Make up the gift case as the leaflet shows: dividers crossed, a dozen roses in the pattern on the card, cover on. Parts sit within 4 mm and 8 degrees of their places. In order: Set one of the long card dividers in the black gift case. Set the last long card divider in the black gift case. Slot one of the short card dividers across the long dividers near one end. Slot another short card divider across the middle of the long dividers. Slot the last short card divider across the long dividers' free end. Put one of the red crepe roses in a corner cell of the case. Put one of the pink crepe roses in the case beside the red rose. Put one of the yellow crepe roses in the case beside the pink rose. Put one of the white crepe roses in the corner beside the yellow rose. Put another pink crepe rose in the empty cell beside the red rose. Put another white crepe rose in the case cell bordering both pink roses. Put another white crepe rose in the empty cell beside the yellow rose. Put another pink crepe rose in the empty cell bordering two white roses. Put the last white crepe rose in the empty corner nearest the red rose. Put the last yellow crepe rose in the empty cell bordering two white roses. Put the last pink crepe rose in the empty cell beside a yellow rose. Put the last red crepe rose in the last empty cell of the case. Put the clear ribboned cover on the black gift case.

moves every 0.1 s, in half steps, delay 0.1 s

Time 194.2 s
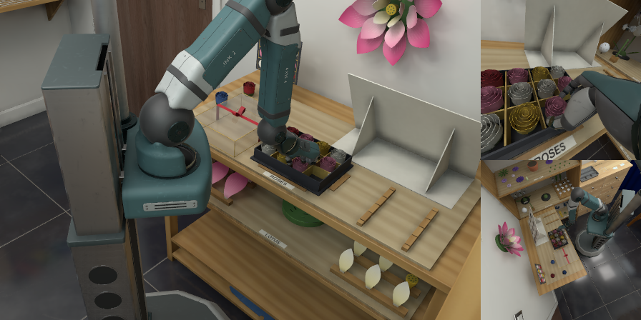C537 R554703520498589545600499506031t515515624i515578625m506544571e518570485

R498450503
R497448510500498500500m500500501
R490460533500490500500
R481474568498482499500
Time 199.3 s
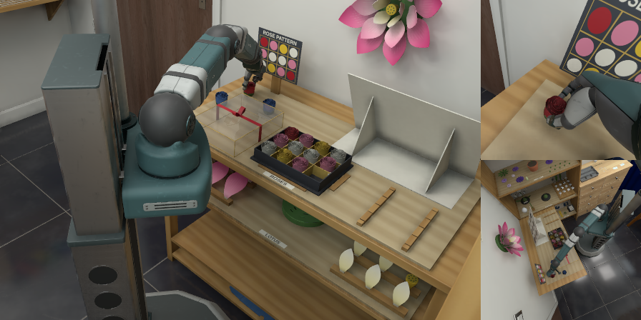C537 R516704645475594522564499577027t515517624i515574626m506544574e491619532

Rm500500497
R500492500m500500497
R500476500t500504500i501496500
R501450498
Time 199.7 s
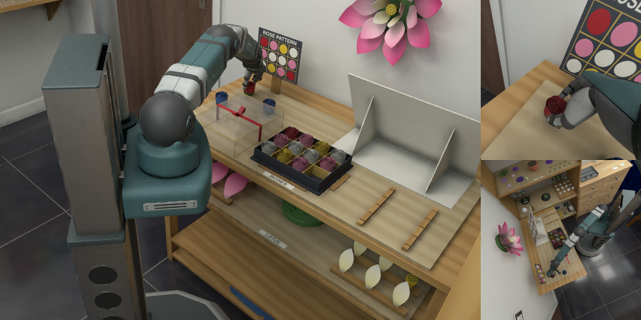C537 R516703645475594522564499577025t515519624i515574625m506544570e491619532

R501422498
R503412490
R507424476
R517448452500504500500
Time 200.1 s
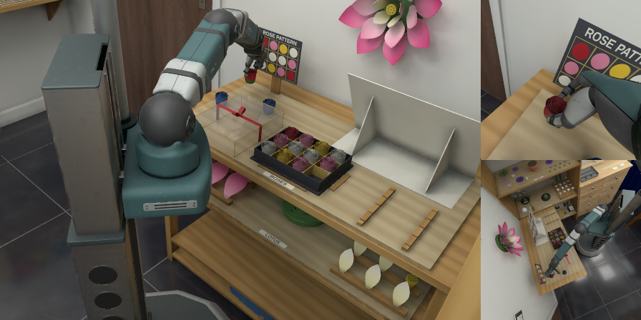C537 R516688644475594522564499577025t515519624i515574626m506544569e490608530

R530474422500508500500t500504499i500495499m500500499
R537490401500510500500
R536498396498510499500
R539502395497510501500
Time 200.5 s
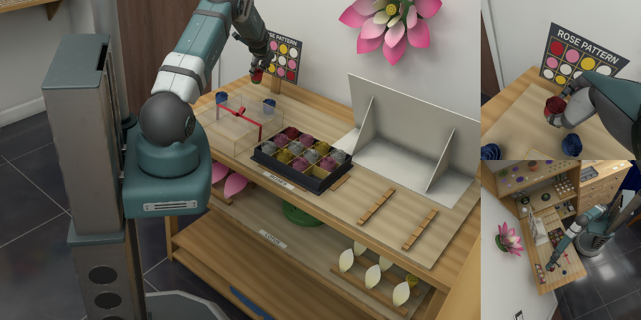C537 R522683627477594524568498573024t515520624i515573625m506544568e492590522

R539502395497512501500
R539502395500512500500
R540502393500514500500
R540502393497514501500
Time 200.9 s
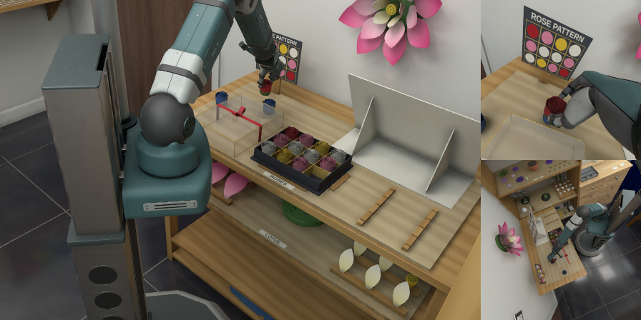C537 R529683608479594526574498568023t515520624i515572625m506544568e495577512

R540502396497514501500
R540502396498514499500
R541502394500516500500
R540502393499518502500
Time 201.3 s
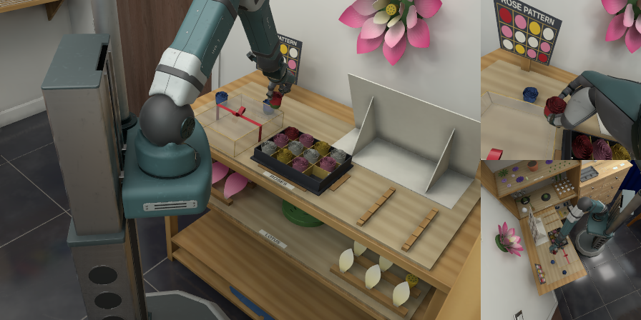C537 R538683584482594528581498558023t515520624i515572625m506544568e497568503

R540502393497518501500
R541502394498518499500
R541502394500520500500
R541502394500520500500
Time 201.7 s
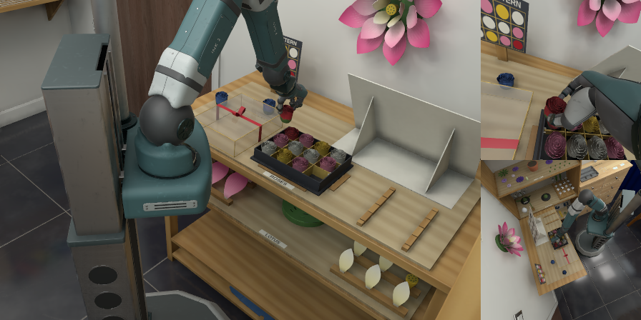C537 R546684562486594530588498547023t515520624i515572625m506544568e500562493

R540502393498522499500
R540500393497522501500
R541502392497524501500
R542502393500524500500
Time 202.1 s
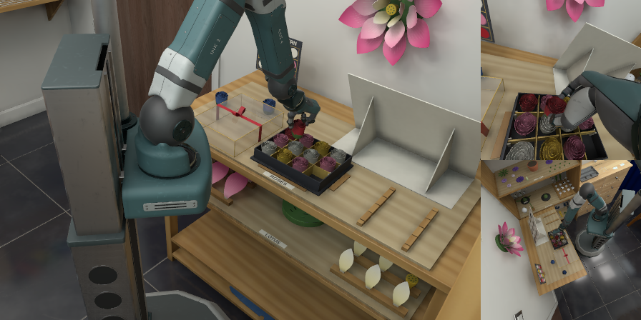C537 R552684543490594532594499535023t515520624i515572625m506544568e502559484

R542502393500526500500
R540504396498526499500
R538508400498524499500
R532520419498520499500
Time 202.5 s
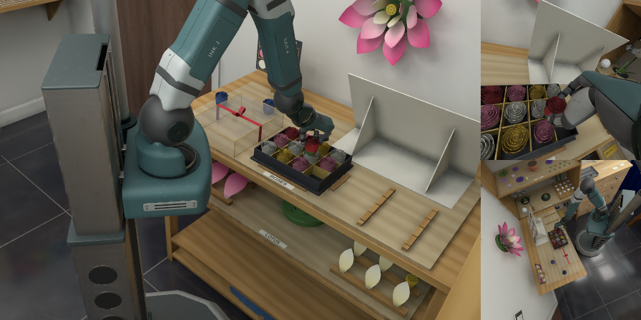C537 R560684522495594533599499517023t515520624i515572625m506544568e505556476

R521540449498512499500
R510558476
R505568491500502500500
R502562497
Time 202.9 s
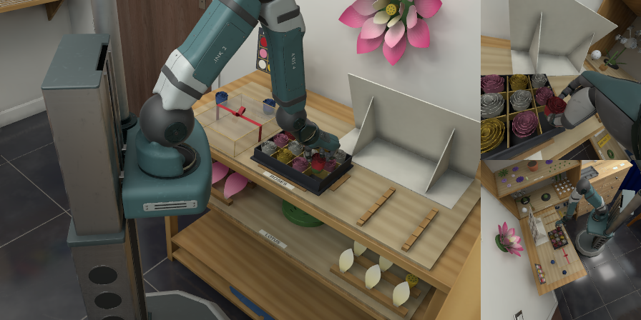C537 R565694510499594533600498508022t515520624i515572625m506544568e512560474

R501546498
R501526498
R499512497
hold
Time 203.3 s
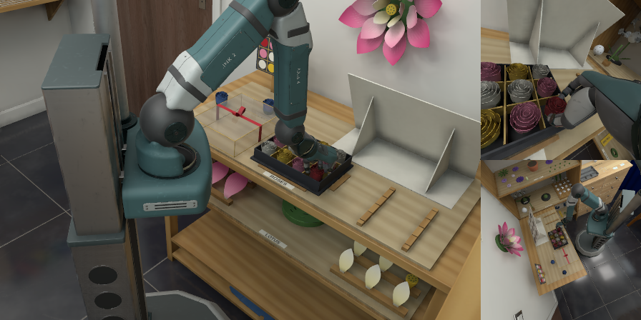C537 R565702510499594533600499507022t515520624i515572625m506544568e520568478

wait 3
Rt499502500i500498500
Rt500499500i500499500
Rt500498500i500502500
Rt500496500i500505500
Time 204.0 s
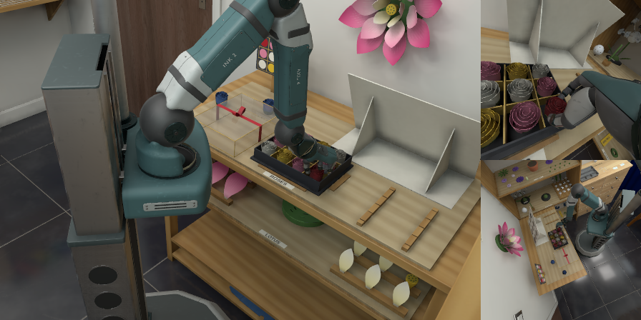C537 R565702510499594533600498507023t515520624i515572625m506544568e520568478

Rt500494500i500507500m500500502
Rm500500504
Rt500498500m500500504
Rm500500504
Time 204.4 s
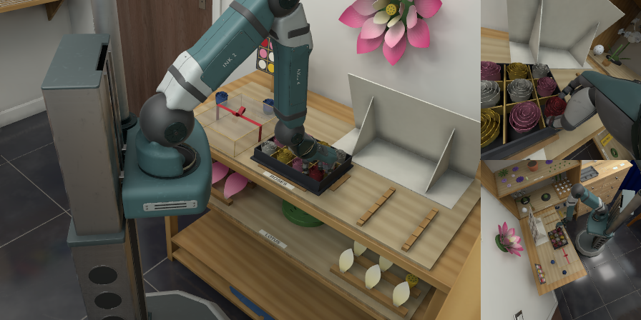C537 R565702510499594533600498507032t515514624i515578625m506544570e520568478

R500486500
R500464500
R497442505499498502500
R490434513498496503500
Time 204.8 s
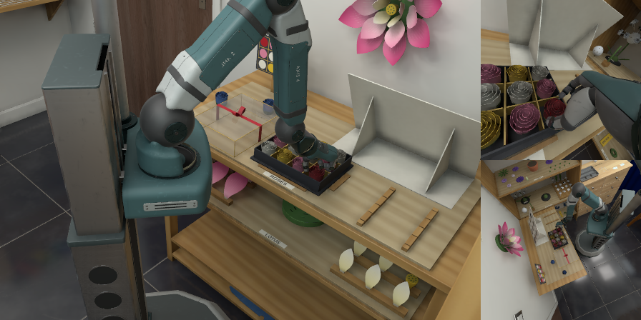C537 R565699510499594533600498507032t515514624i515579625m506543574e518566477

R475442531495490509500
R454462559490480517500
R437478579485474521500
R432488588485472521500
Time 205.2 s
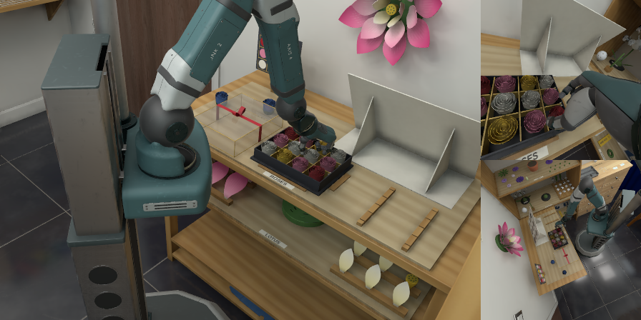C537 R561688514493595531599503512032t515514624i515579625m506544574e506557475

R428492590483470520500
R427494592481470521500
R426494594481470521500
R425494595480472518500
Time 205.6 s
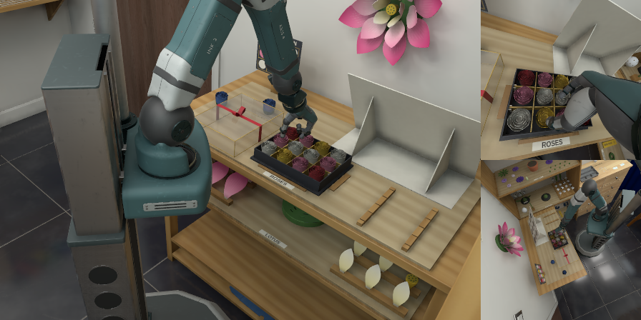C537 R547686531474595516593520531032t515514624i515579625m506544574e499556481

R424494594480472518500
R422496593478472517500
R421496595476472516500
R422496598477472515500
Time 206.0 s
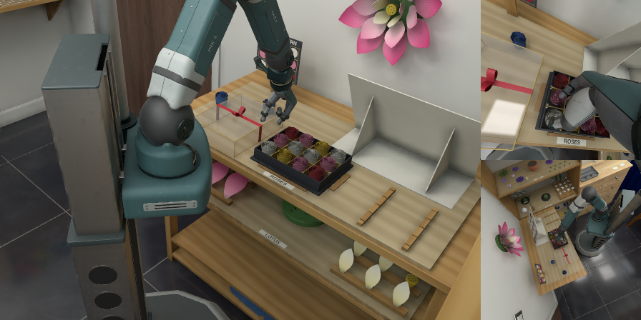C537 R529684551459591492579540546032t515514624i515579625m506544574e496560491

R424498594476474514500
R425502588477476512500
R439508571481482509500
R463516543488490505500
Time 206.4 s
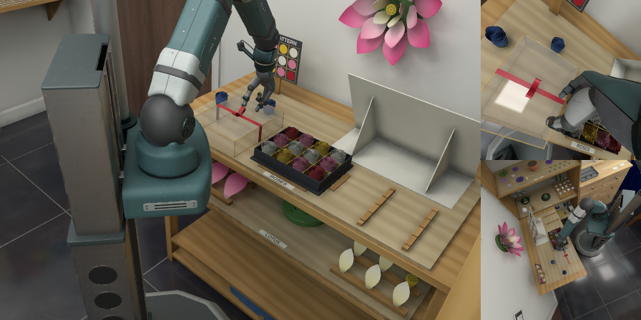C537 R514684569454583468565556551032t515514624i515579625m506544574e492569506

R484518519495496501500
hold
R500502500
hold
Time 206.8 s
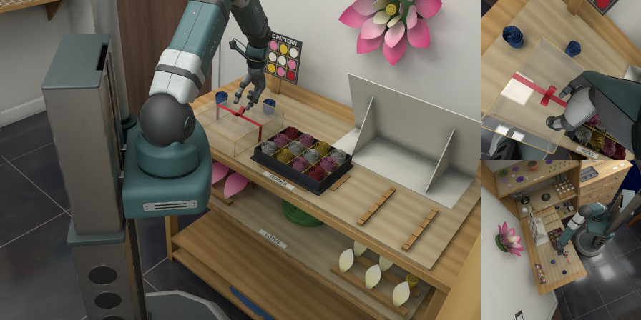C537 R508686575454579461561561551032t515514624i515579625m506544574e491574512

hold
Rt515513500i506488500m499494501
Rt515515501i506486499
Rt514515501i505484498m499495502
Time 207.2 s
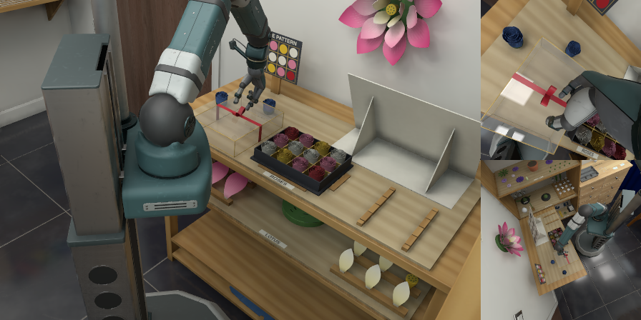C537 R508686575454580461561561551032t515515624i515579625m506543574e491574512

Rt511517498i501485496m500497504
Rt510514497i500486496m500498505
R500500500t508509497i499487496m500498505
Rt507504498i499488496m500498505
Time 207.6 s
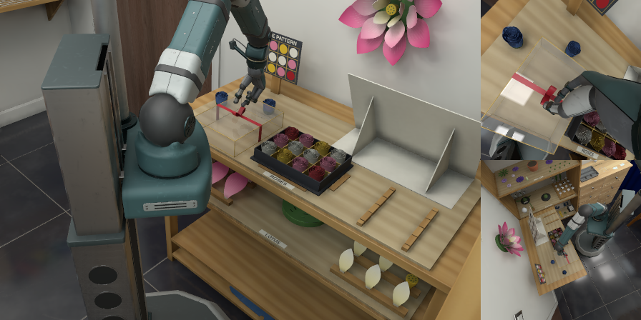C537 R509686575454580461561560551000t536537623i521556622m506536579e491574512

Rt507501498m500498505
Rt507501498m500498505
Rt506500498m500499503
Rt506500499i500499500
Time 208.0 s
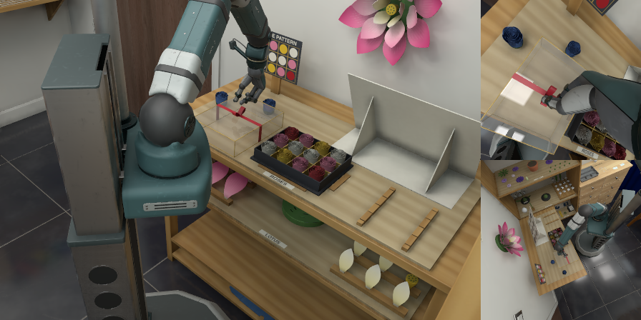C537 R509686575454580461561560551000t545541621i520544618m505533586e491574512

Rt506500499
Rt506501498
Rt506501498
Rt506501498
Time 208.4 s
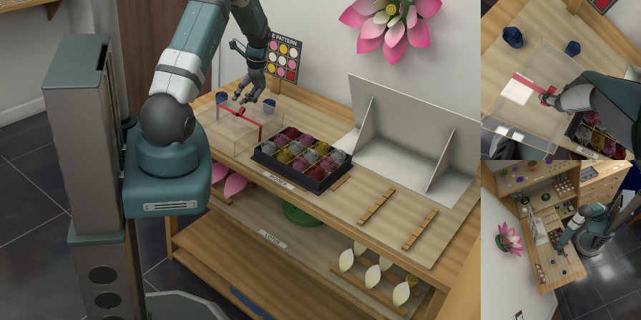C537 R509686575454580461561560551000t553541619i520543618m505533587e491574512

Rt506501498
Rt505501497
Rt500498500
R501510498t501497500
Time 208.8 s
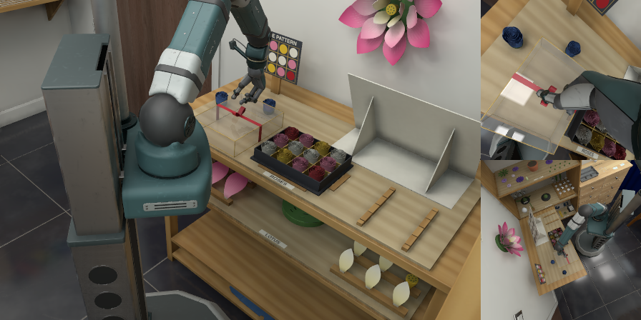C537 R509686575454580461561560551000t560542617i520543618m505533587e491574512

R502524497t500499500
R502538497
R502544497t501500500
R500538500
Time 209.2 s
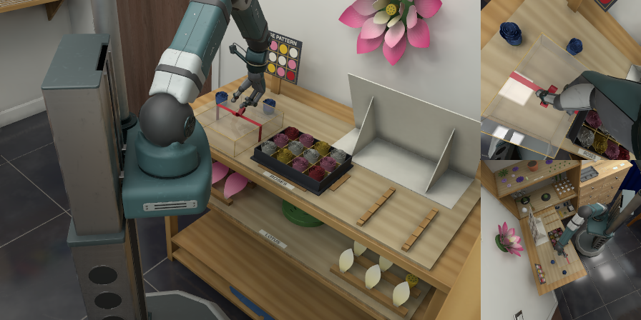C537 R509690575454580461561561551000t561541616i520543618m505533587e492576513

R499528502503498499500
R499514502t500499500
R498506499500500500500t500498500
hold
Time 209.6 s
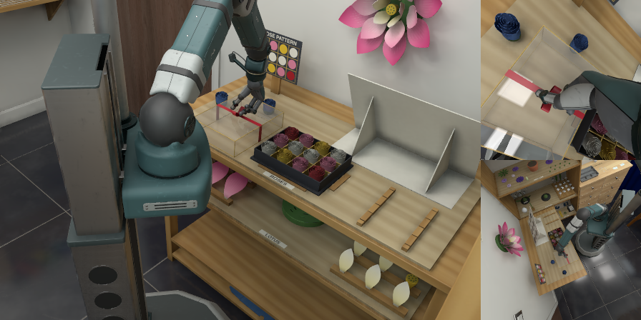C537 R509697575454580461561560552000t561540616i520543618m505533587e493579515

Rt501500500
Rt492506502
R500498500t491511500
Rt491511499
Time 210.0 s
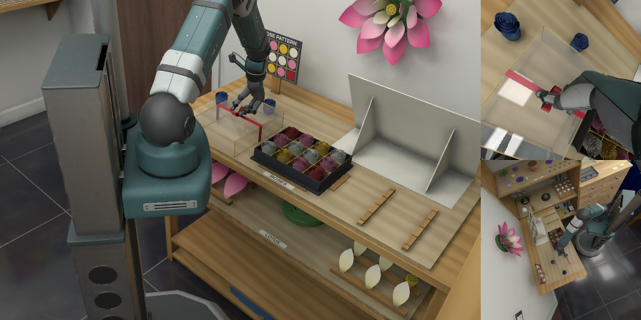C537 R509697575454580461561560551000t558542617i520543618m505533587e493580515

Rt491511498
Rt492511498
Rt492511497
Rt492511497i500499499
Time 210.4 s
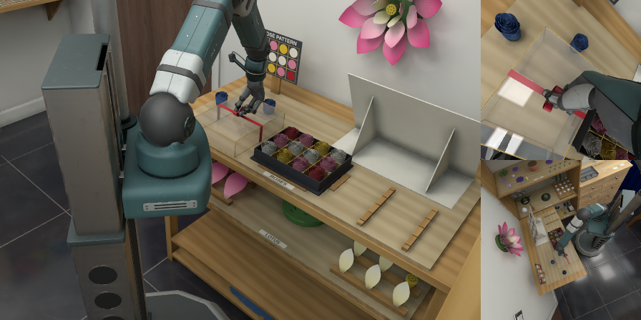C537 R509697575454580461561560552000t551551616i520544618m505533587e493580515

hold
Rt494507498
Rt494506499
hold
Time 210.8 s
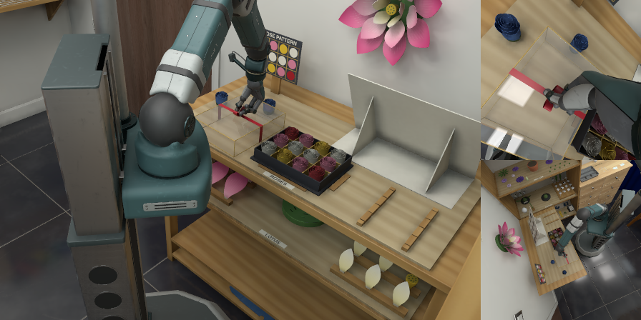C537 R509697575454580461561560552000t551552615i520545618m505533587e493579515

hold
R500492500
R500478500
R500458500
R499442497
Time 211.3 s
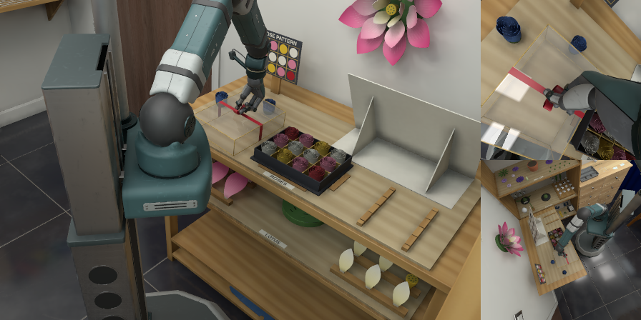C537 R509694575454580461561560551000t550553615i520546619m505533587e493578515

R504424498500498500500
R508416495500494500500
R518432490500484500500
R528458480500474500500
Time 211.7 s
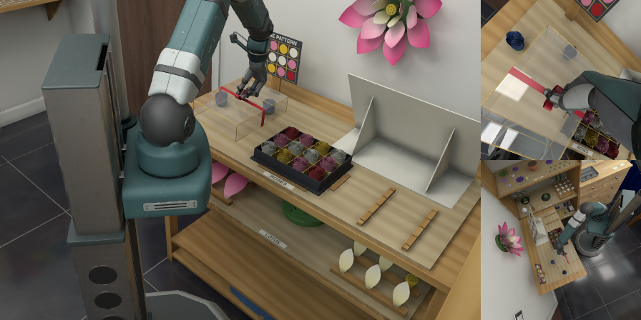C537 R510678574455580460560560554000t550553615i520546619m505533587e491571509

R538482476499466502500
R541494473499462502500
R542500472500462500500
R542500472500462500500
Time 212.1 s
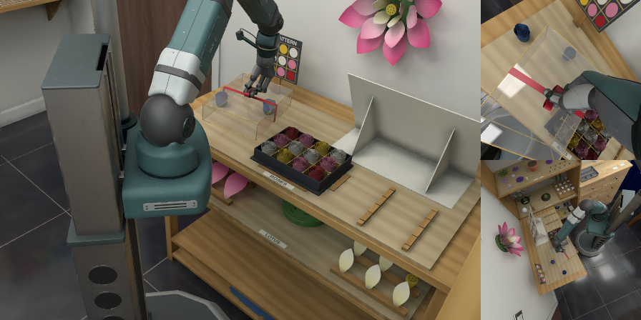C537 R518675569466580450545560566000t550553615i520546619m505533587e493569506

R542500472500462500500
R542500472500462500500
R542500472500462500500
R541500471500462500500
